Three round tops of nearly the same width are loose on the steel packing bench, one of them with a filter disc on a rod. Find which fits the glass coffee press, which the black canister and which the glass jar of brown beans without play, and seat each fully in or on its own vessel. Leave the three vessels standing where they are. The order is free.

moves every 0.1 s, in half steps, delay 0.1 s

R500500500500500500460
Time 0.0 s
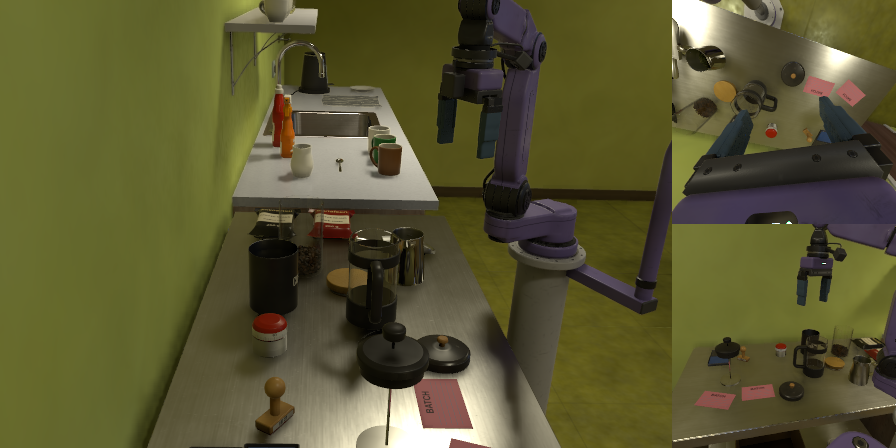C521 R551560510500600500546500411094e586524563

R499506498500500500460
R499518496500500500460
R497538491
R495558484500500500478
R494576479
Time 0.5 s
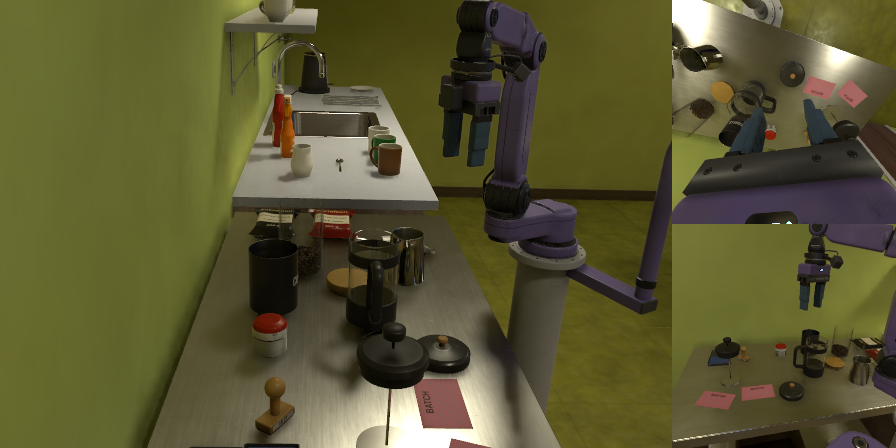C521 R550566509500600500546501411054e586524564

R494590477
R494596477
R494596479
R495598484
R494598486
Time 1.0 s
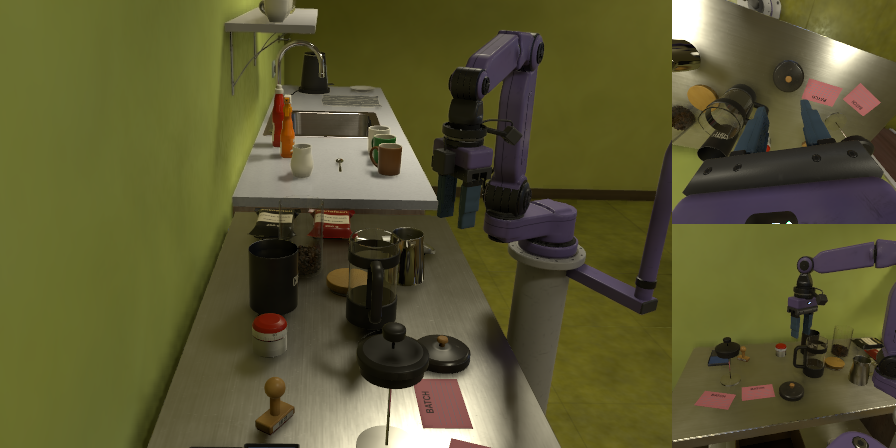C521 R548592503500600501546501411046e584525560

R495598488
R497596489498500499500
R497598491
R497598495
R499592498
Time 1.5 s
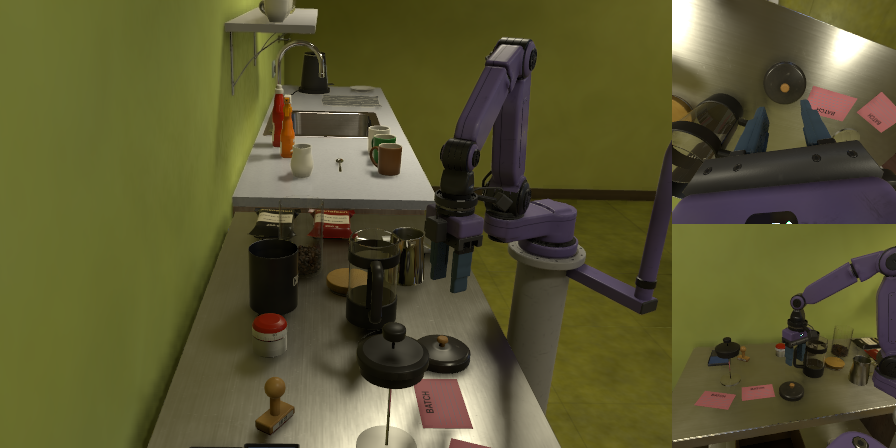C521 R547619500500600500546500411046e578527550

R499582498
R501564498
R500540500
R500520500
hold
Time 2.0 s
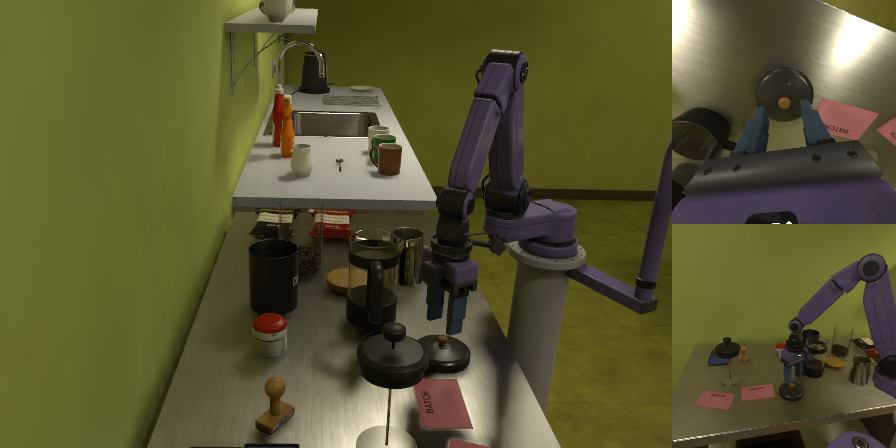C521 R547637499500600500546500411046e571531540

R500500500
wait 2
R500508500
R500516500
R500528500
R501534498
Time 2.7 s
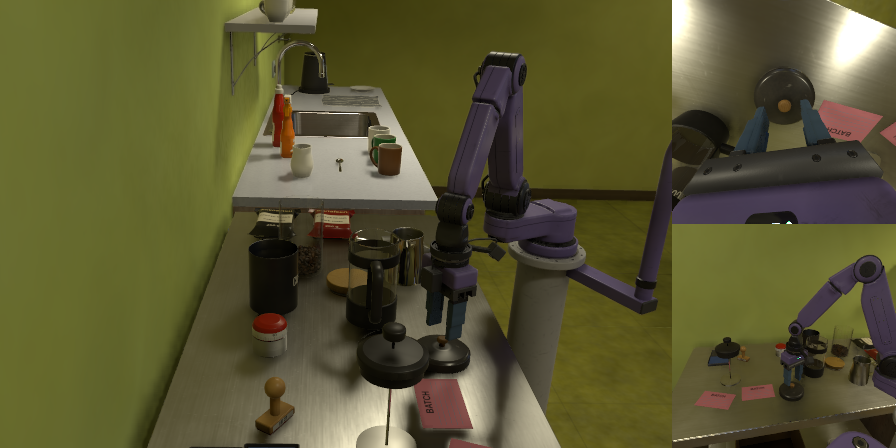C521 R547640499500600500546500411046e570532538

R500530500
R500520500
hold
hold
hold
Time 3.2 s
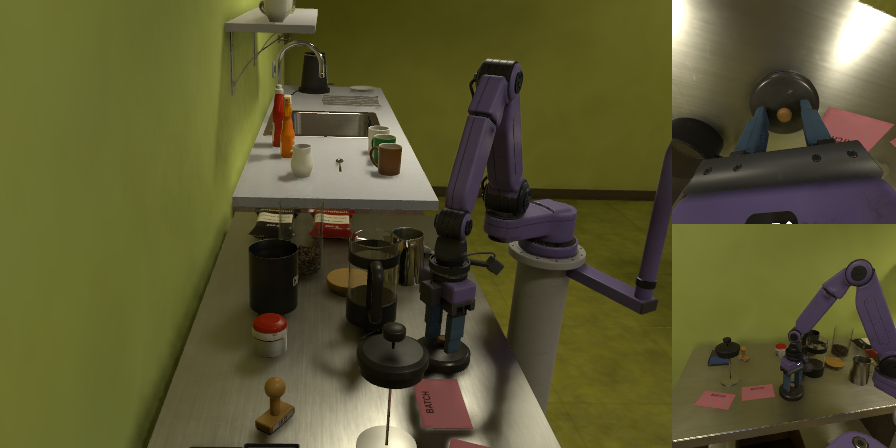C521 R547645499500600500546500411046e568535534

R500500500500500500460
R500500500500500500460
R500500500500500500460
hold
R500500500500500500460
R500500500500500500491
R500494500500500500491
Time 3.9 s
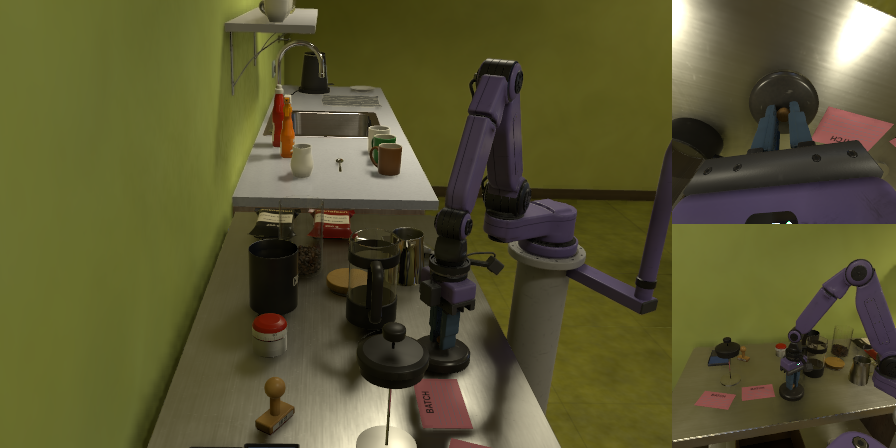C521 R547645499500600500546500411018e568534534

R500480500500500500491
R500456500
R500428500
R498408499
R498398499
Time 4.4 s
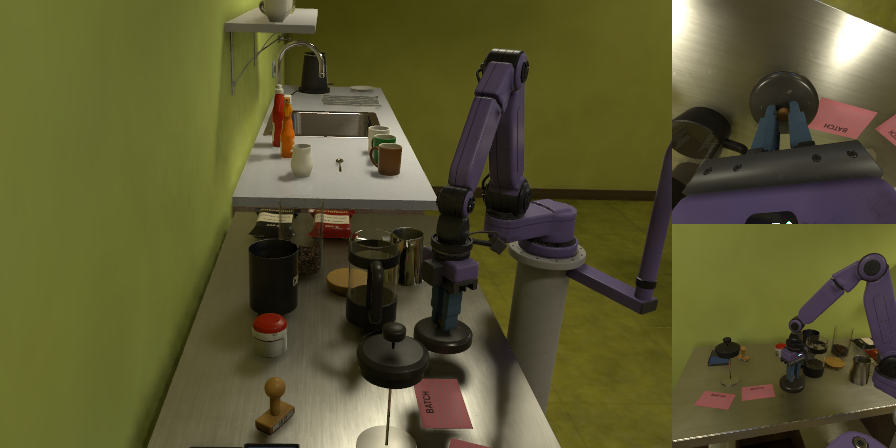C521 R547633499500600500546500411018e572531540

R492394506
R481394513
R464402521
R447412530
R431430542
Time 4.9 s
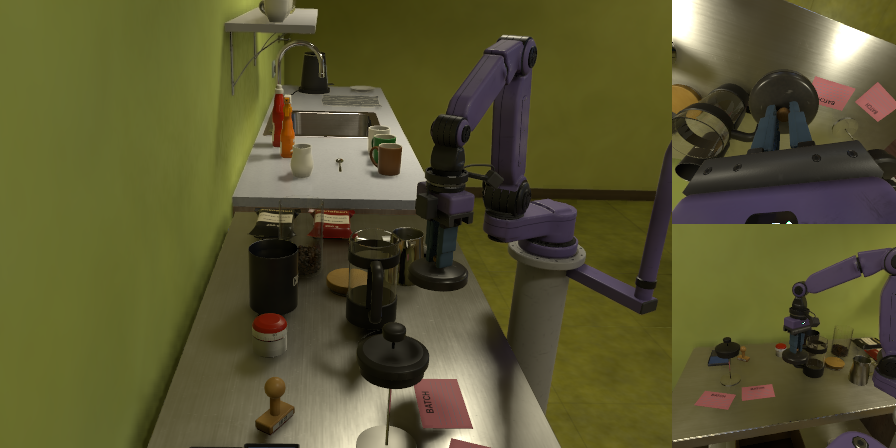C521 R541605503500600500546500411018e578526554

R418452550e468504522
R408472554
R406488555
R403498556
R403502556
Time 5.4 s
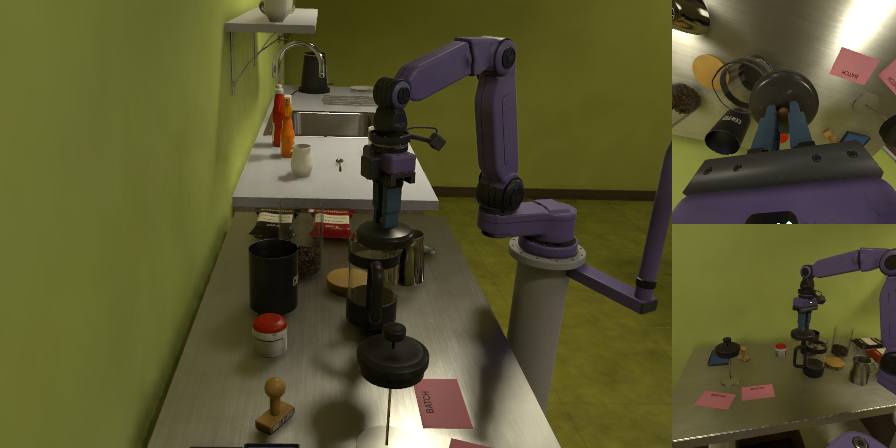C521 R518595517501600500546500411018e570527559

R406504555
R406504555
R406506555
R406508555
R406516555
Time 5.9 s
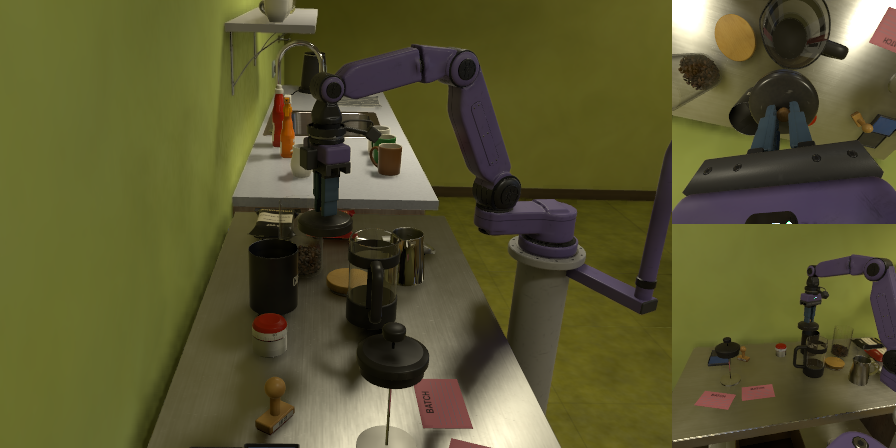C521 R491597532501600500546500411018e554533561

R408526554
R418540548
R436554537
R457556524
R480542511499500502500
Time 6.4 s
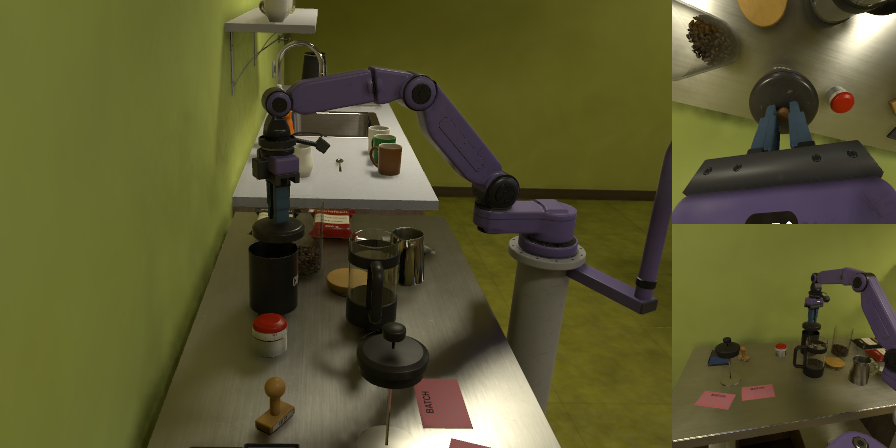C521 R470607545501600500546500411018e535545563

R495526503
hold
hold
hold
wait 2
R501504498
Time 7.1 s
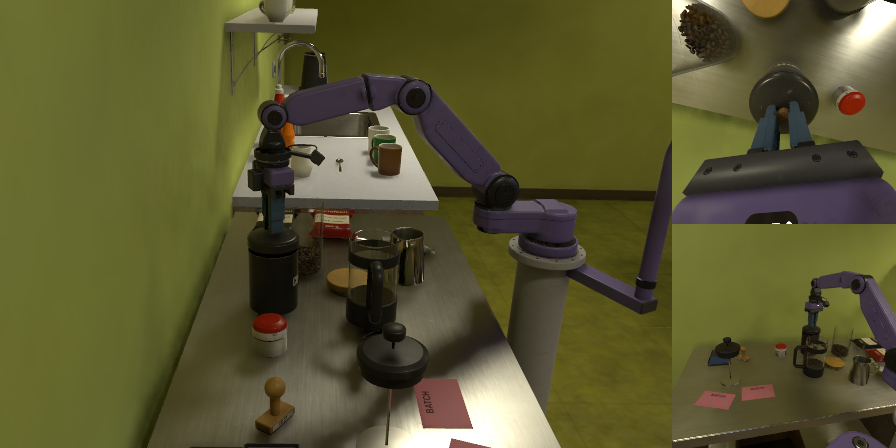C521 R469612546500600500546500411018e533547564

R501510498
R501514498
R501514498
R500514500
R500514500
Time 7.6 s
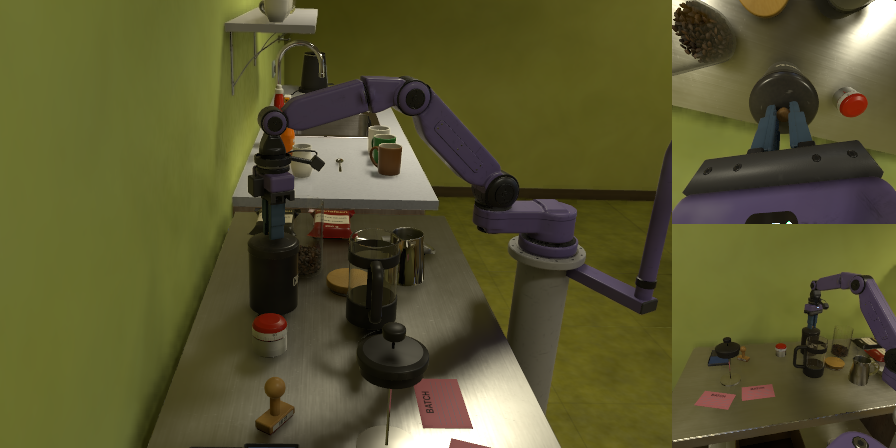C521 R469614545500600500546500411018e533547564

R500516500
R500516500
R500514500
R500516500
R500512500
R500508500
R500506500
hold
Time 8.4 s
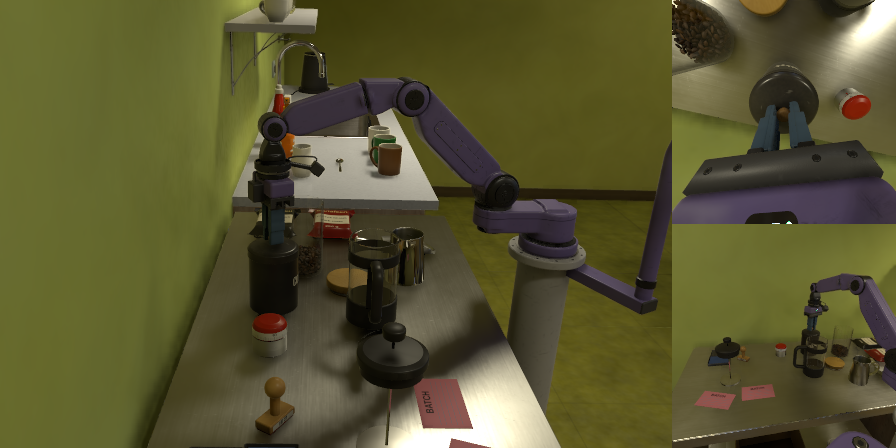C521 R469617545500600500546500411018e532548564

hold
R500500500
hold
hold
hold
R500500500500500500522
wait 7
R500490500500500500516
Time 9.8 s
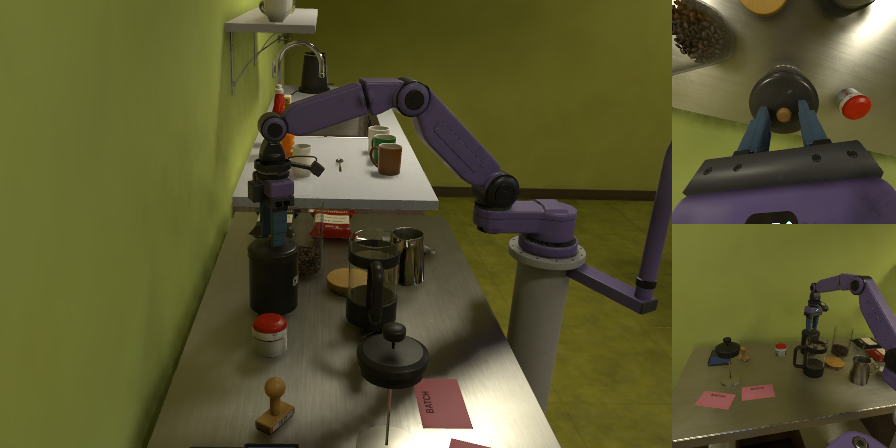C521 R469617545500600500546500411040e532548564

R500476500
R503450497
R508430488499498502500
R521430460496496505500
R534442431496496507500
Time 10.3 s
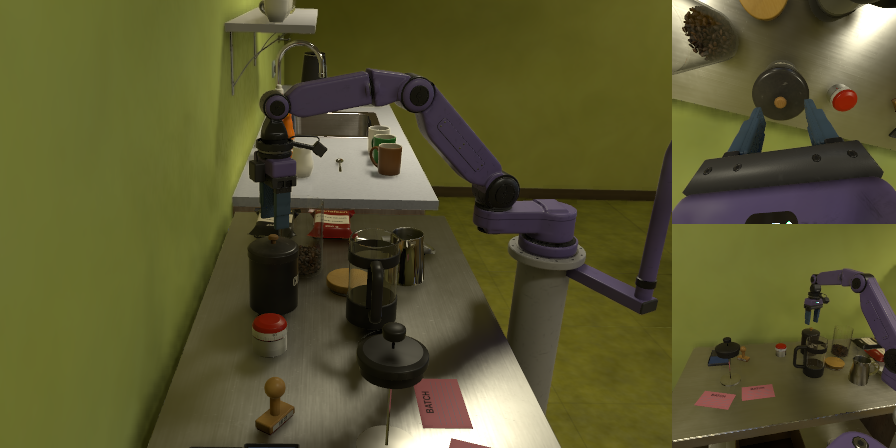C521 R470605543499600499547500412056e534546563

R545458413496496507500
R548472410496496507500
R550482406494496506500
R550488404494496506500
R551490403496496507500
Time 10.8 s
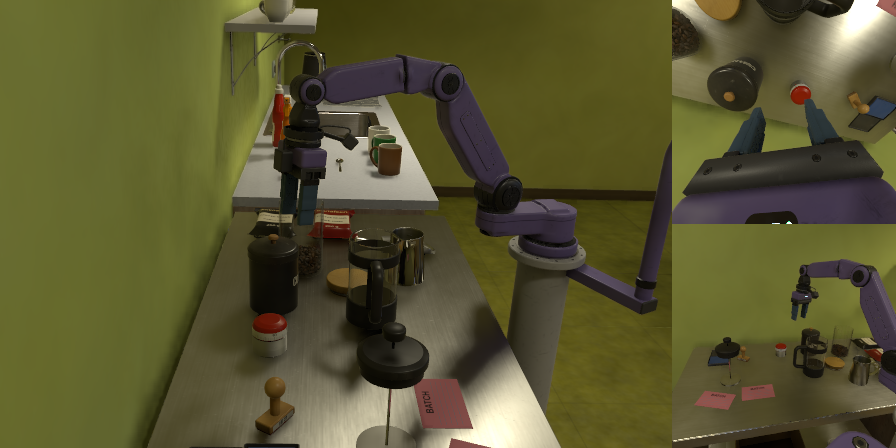C521 R482596519492599494550499414056e546539555

R550492404496496507500
R550492404496496507500
R550492404496496507500
R551492403494494506500
R550490406494496506500
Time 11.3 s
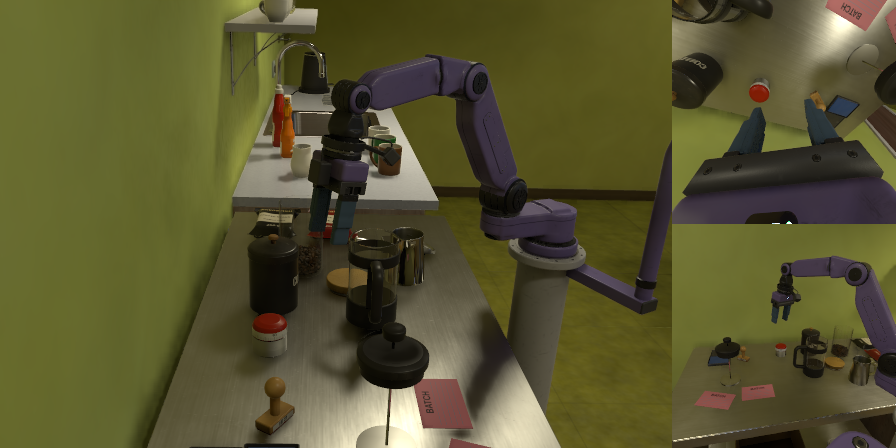C521 R496594492485598490554499416056e555536543

R550490404496496507500
R550492404496496507500
R550494404494496506500
R548494404493494508500
R549496402495494509500
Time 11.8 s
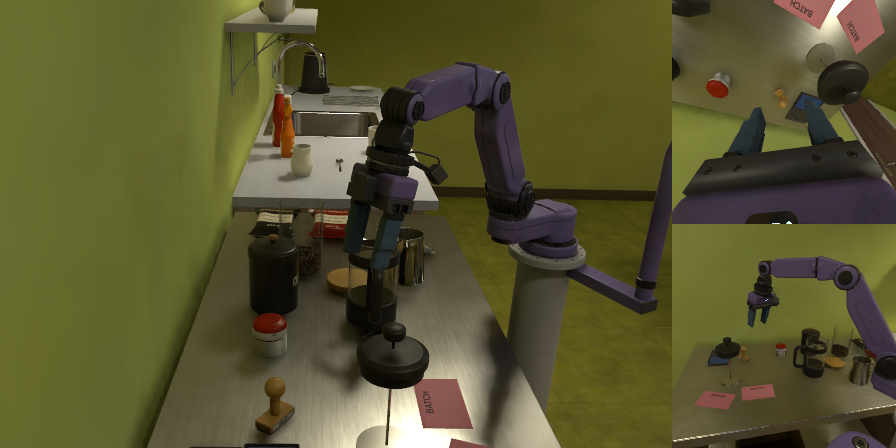C521 R510591465479596484557499418056e562538530

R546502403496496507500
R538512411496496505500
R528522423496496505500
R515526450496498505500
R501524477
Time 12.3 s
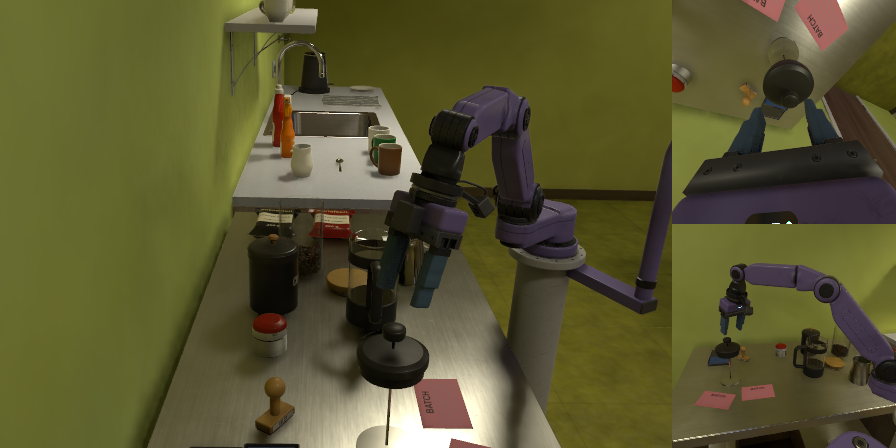C521 R521594441474594480561500421056e567546513

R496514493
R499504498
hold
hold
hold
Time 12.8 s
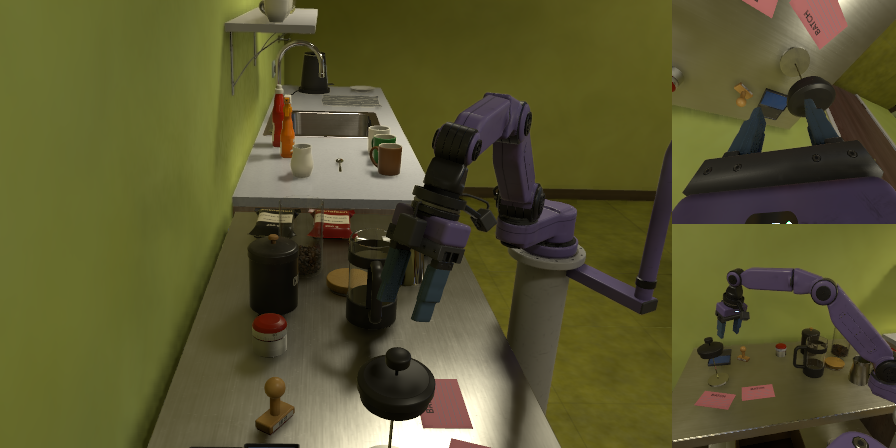C521 R520597440473594479561500421056e567548511

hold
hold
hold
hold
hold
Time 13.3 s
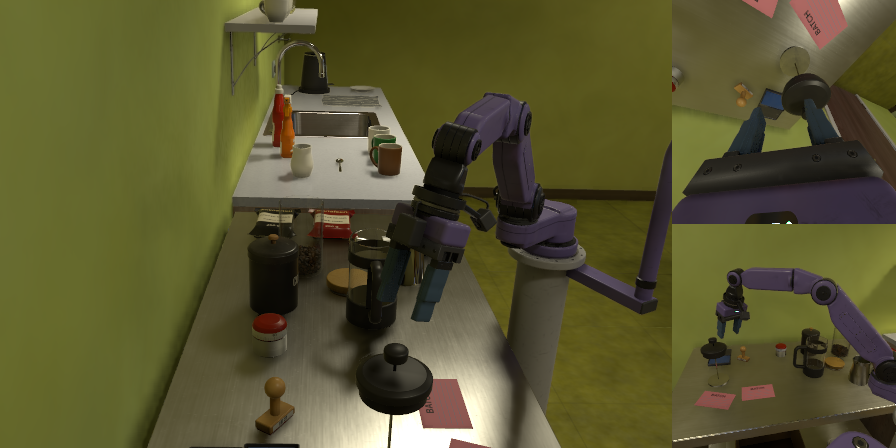C521 R520597440473594479561500421056e567548511

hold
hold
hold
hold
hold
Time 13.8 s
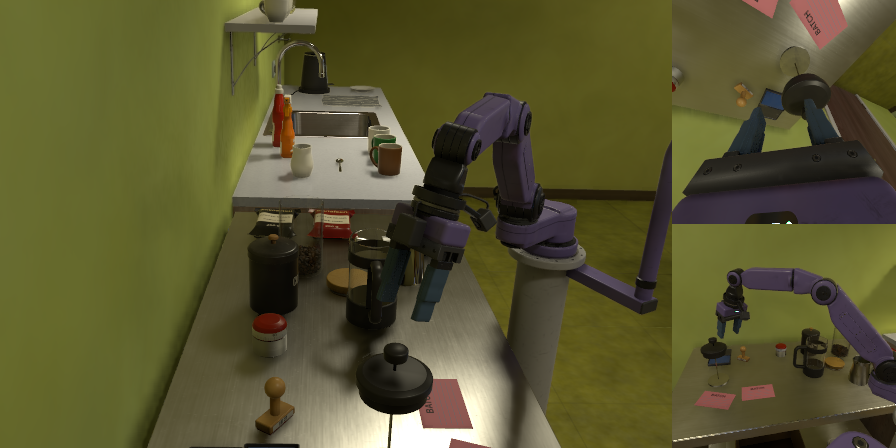C521 R520597440473594479561500421056e567548511

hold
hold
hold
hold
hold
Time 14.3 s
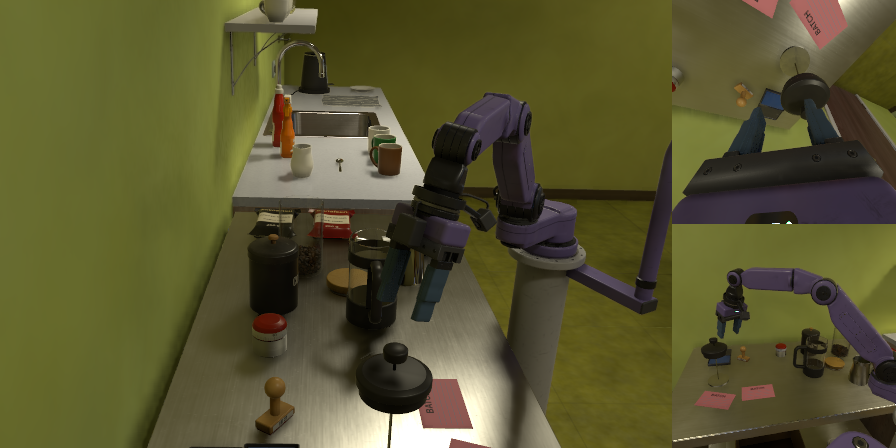C521 R520597440473594479561500421056e567548511

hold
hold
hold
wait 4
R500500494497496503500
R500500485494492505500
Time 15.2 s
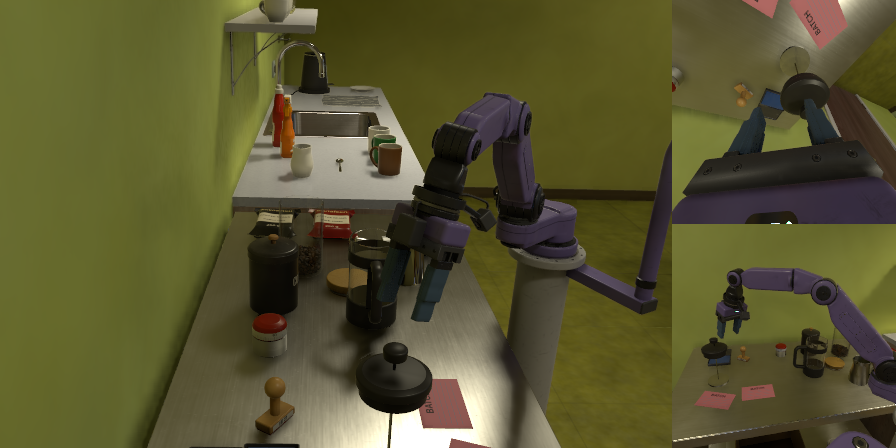C521 R520597440473594479561500421056e567548511

R500500473491488510500
R500502460488482513500
R497506455487480515500
R494514456488484513500e494516492
R491532462493490508500
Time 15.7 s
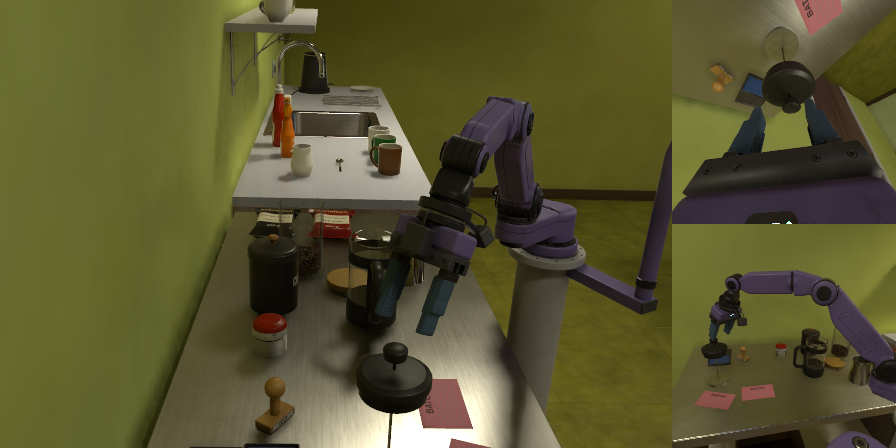C521 R520598430467588466572500431056e568548511

R482546471
R483540480
R489528488
R495514494
hold
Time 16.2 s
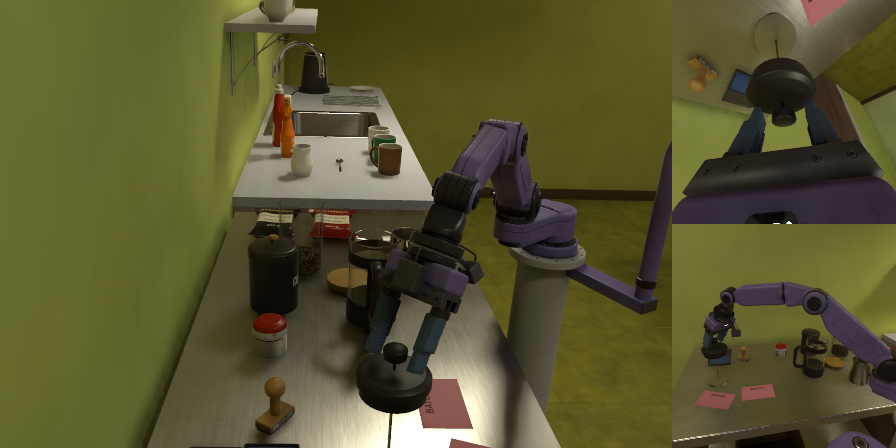C521 R516607424466587463574500433056e565555506

hold
R500500500
R500500500500500500460
R500500500500500500460
R500500500500500500460
hold
R500500500500500500461
hold
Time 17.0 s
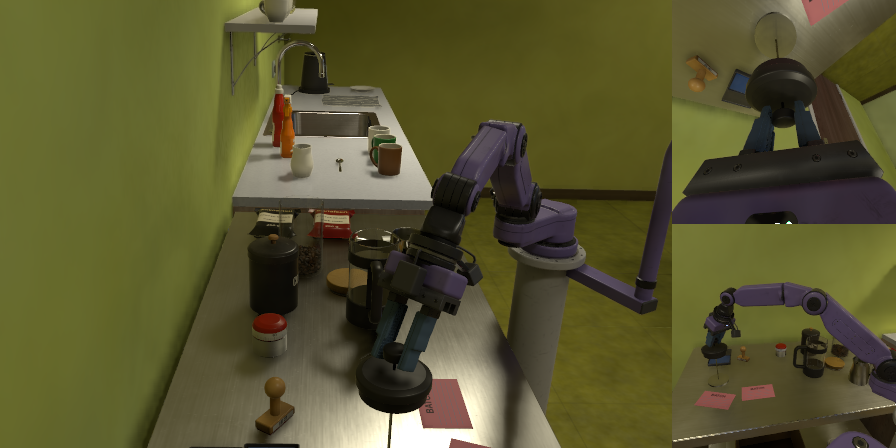C521 R516607424466587463574500433031e565555506

R500498500
R500488500
R500470500
R503442503
R507420511
R517408526
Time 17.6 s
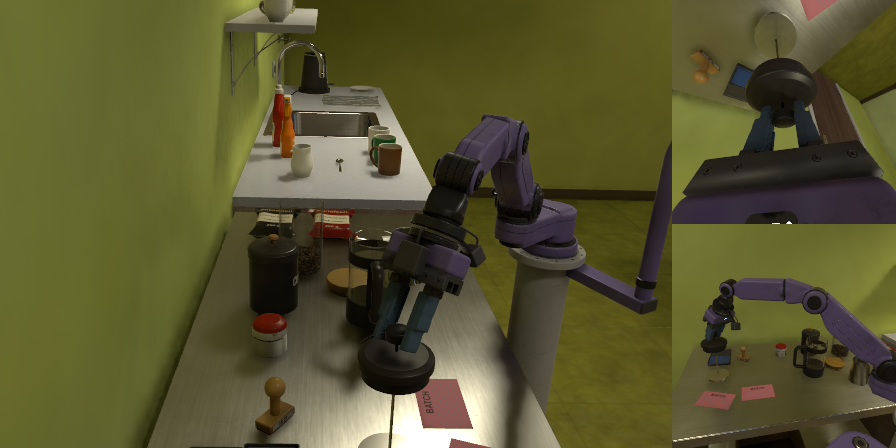C521 R517598425466587463574500433031e565554506

R526408544
R525420562
R522434578
R514446590
R506456598
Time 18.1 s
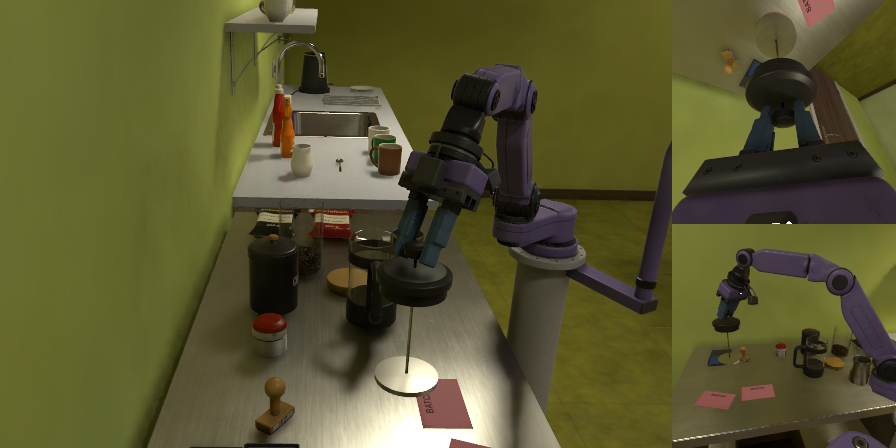C521 R522578438466586463574500433031e571540519

R500464602
R495470605
R493472606
R493474605
R491476606
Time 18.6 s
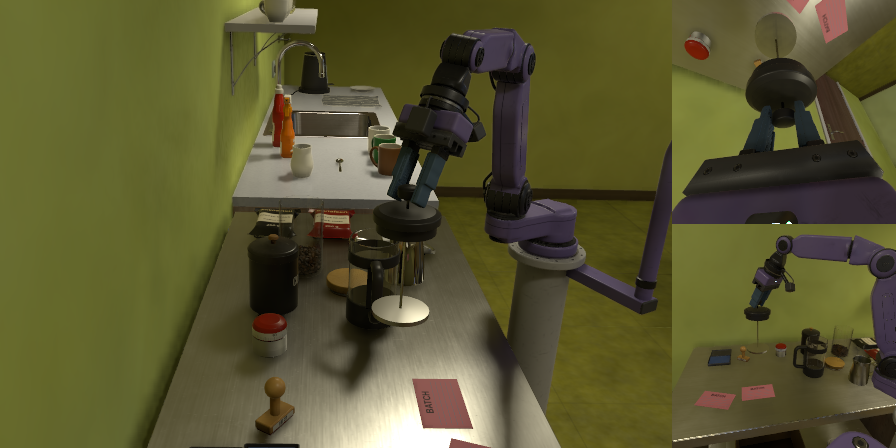C521 R522567470466586463574500433031e576528545

R491476606
R491476604
R491476604
R489476605e520498573
R491478606
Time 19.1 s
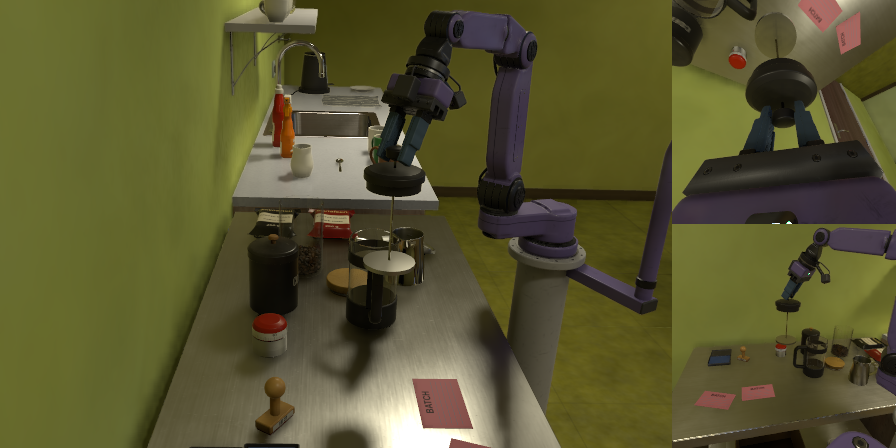C521 R520561499466587463574500433031e582525567

R491482606
R491486606
R490498600500500500500
R491510585
R494520553
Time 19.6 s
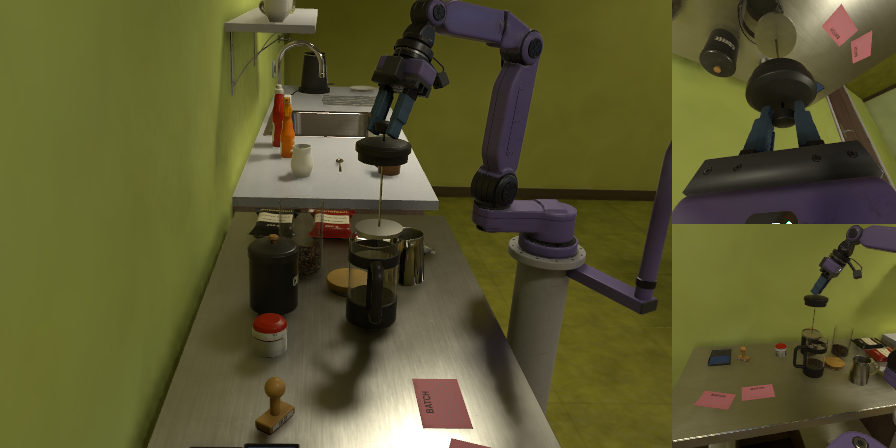C521 R517558527466587463574500433031e590525584

R497524522
R501516504
hold
hold
hold
hold
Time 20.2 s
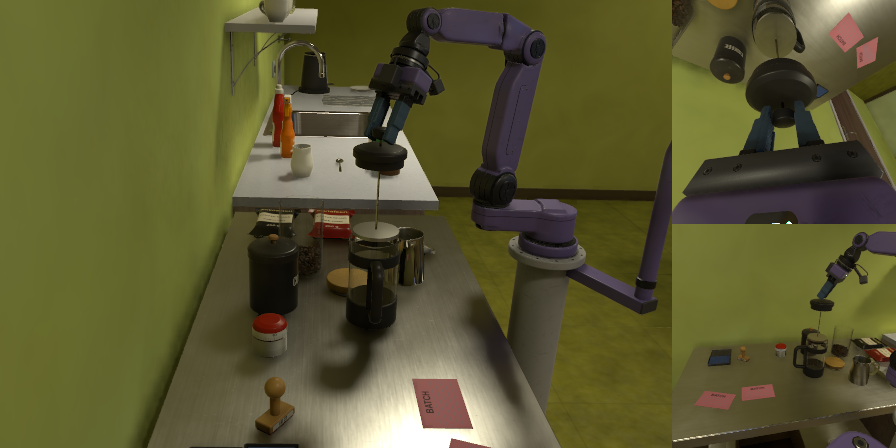C521 R517562532466587463574500433031e593525588

R499504502
R498510501
R498514499
R500516500
R502516501
R500520500
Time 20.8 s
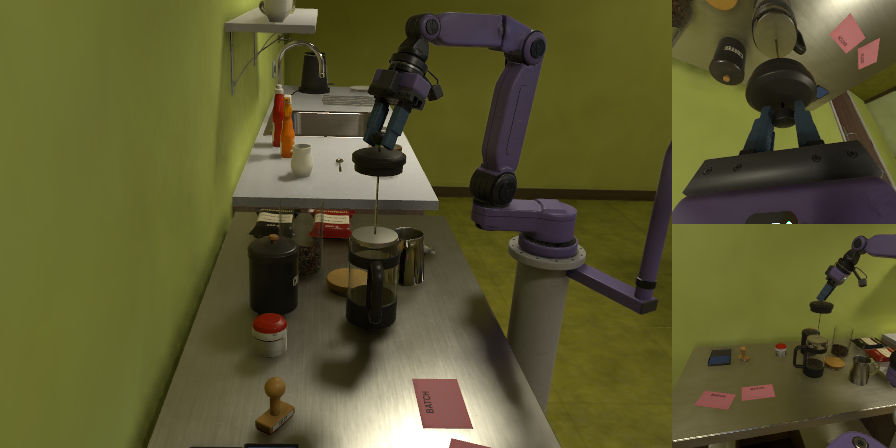C521 R517565532466586463574500433031e593525588

R500524500
R500530500
R500548500
R500564500
R499578502
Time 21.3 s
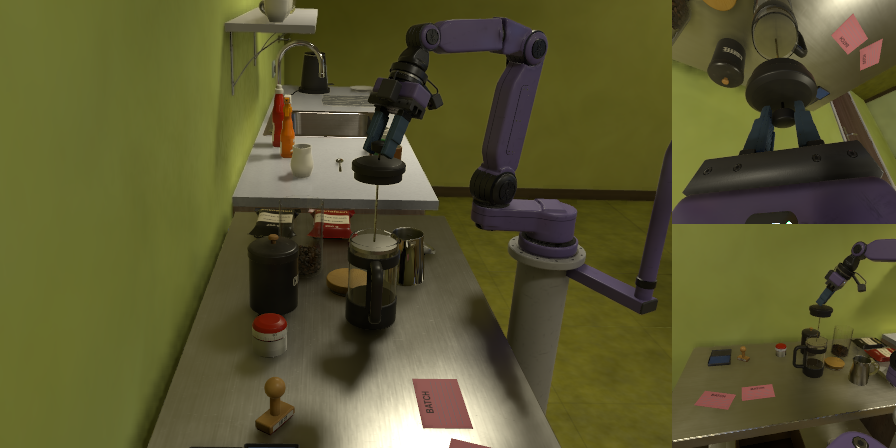C521 R517570532465586462574500433031e594525589

R501586502
R501588502
R502586501
R501572502
R501556502
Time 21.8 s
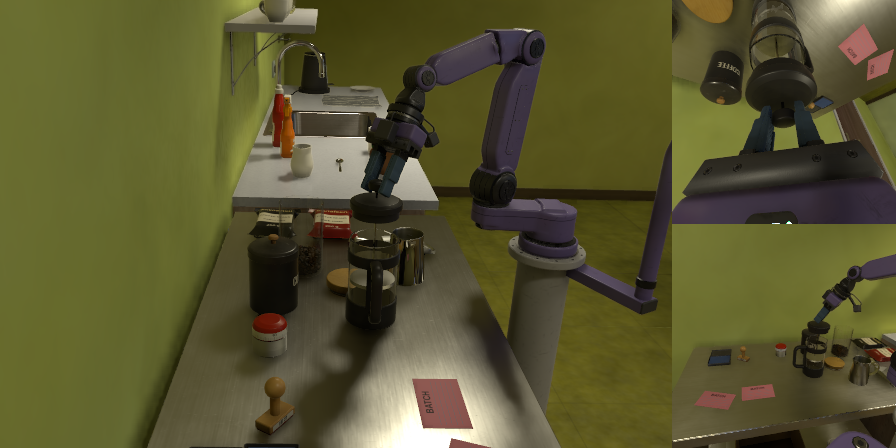C521 R516589532465586462574500433031e592525588

R501544502
R503540503
R503538503
R501536502
R501534502
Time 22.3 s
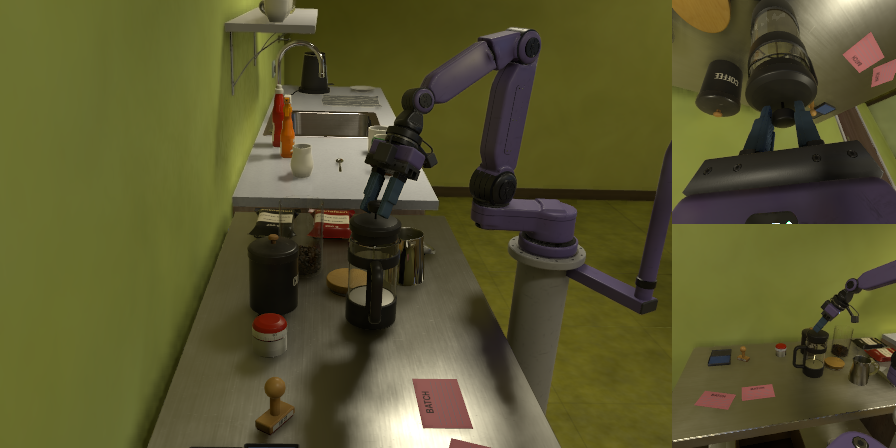C521 R516598532465586462574500433031e590525587

R501532502
R503524503
hold
hold
R502512501
